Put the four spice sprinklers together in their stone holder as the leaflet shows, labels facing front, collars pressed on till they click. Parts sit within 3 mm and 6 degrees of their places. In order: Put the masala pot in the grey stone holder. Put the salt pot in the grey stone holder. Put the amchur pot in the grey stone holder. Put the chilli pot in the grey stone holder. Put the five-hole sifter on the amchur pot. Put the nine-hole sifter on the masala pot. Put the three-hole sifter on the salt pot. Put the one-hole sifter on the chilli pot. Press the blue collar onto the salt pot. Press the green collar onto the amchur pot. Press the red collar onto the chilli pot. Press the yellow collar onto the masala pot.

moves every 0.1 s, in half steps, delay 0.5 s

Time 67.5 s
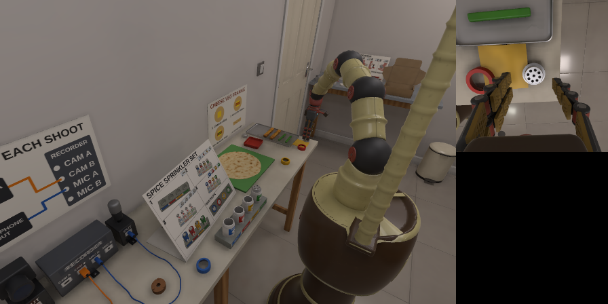C534 R632698599500600499557500582066e626566513

hold
hold
R501496497501500502460
R501498497501500502460
R501498497500500500460
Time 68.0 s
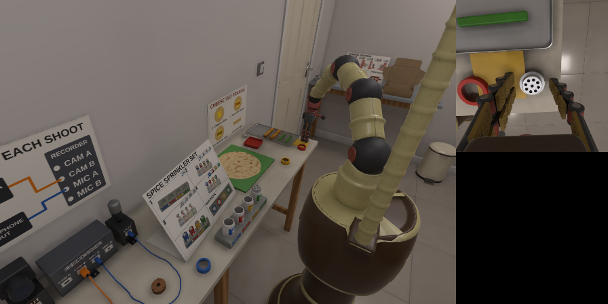C534 R630704601500600499558500582054e625571516

R501496497500500500460
R501496497500500500465
R501496497
hold
hold
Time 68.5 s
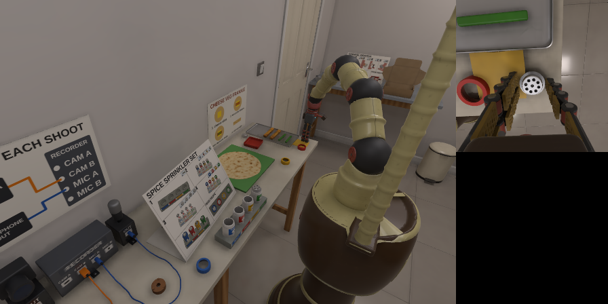C534 R631704600500600500558500582040e626571516

hold
hold
hold
hold
R499494496
